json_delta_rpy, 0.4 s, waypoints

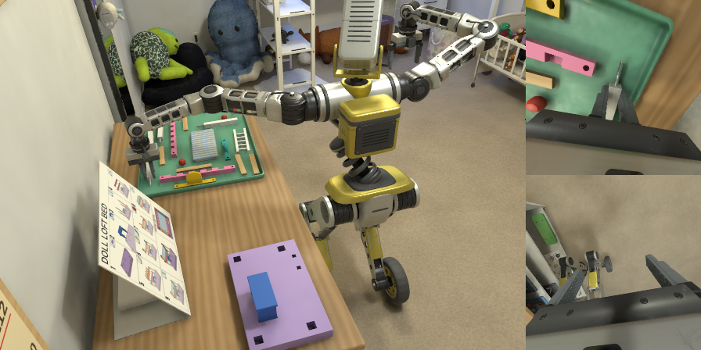R 320 -338 220, 0 0 -100, 0 -100 0, 110. L 167 752 21, -1 0 -100, -1 100 0, 19. Base. Camera -1154 568 913, 79 -15 -60, -24 -97 -8

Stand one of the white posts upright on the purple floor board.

{"left": {"position": {"x": -23.6, "y": -11.5, "z": 49.6}, "rotation": {"roll": 0.3, "pitch": 4.5, "yaw": -0.5}, "grip": 0.00}, "base": {"forward": -0.2, "left": 0.0, "turn_left": 0.0}}
